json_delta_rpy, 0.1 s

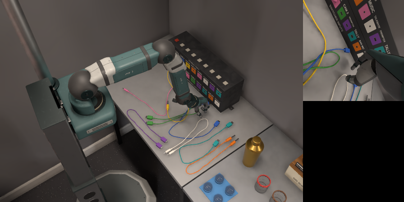R 618 -42 47, 9 -29 -95, 95 31 0, 11, tips 15 28 124, 16 65 125, 7 43 74. Base. Camera -37 -884 1497, 24 57 -78, 89 -46 -6

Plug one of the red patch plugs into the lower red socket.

{"arm": {"position": {"x": -9.2, "y": 21.8, "z": 4.7}, "rotation": {"roll": -0.5, "pitch": -0.4, "yaw": 3.0}, "grip": 0.13, "thumb": {"thumb_x": 0.0, "thumb_y": -1.9, "thumb_z": 0.0}, "index": {"index_x": 0.3, "index_y": 1.5, "index_z": -0.2}}}
